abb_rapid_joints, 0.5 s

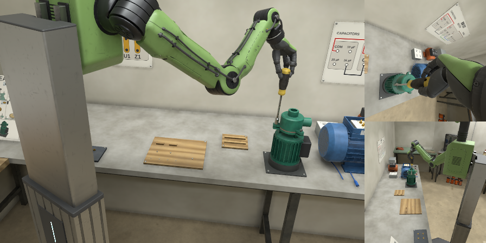R joints 43 23 86 -99 -5, 610 -393 384, -18 -30 -94, 96 -24 -11, 26, tips 16 26 124, 24 67 125, 6 67 125, -10 40 62. Torso joints 924. Base. Camera -530 -760 767, 72 52 -46, 60 -80 2
MoveAbsJ [42.7,23.2,85.5,-98.8,-4.9], vmax, fine, tool0;
g_MoveTo 26.1;
Set_thumb [15.7,26.1,124.3];
Set_index [23.9,66.9,125.4];
Set_middle [5.7,67.4,124.9];
Set_ring [-9.9,40.3,62.1];
Set_torso [923.6];
Set_base [0.0,0.0,0.0];

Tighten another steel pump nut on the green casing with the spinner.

MoveAbsJ [42.9,25.7,84.7,-105.3,49.4], vmax, fine, tool0;
g_MoveTo 10.8;
Set_thumb [16.4,46.5,118.5];
Set_index [22.1,58.1,123.2];
Set_middle [6.1,56.8,121.3];
Set_ring [-9.9,41.3,58.0];
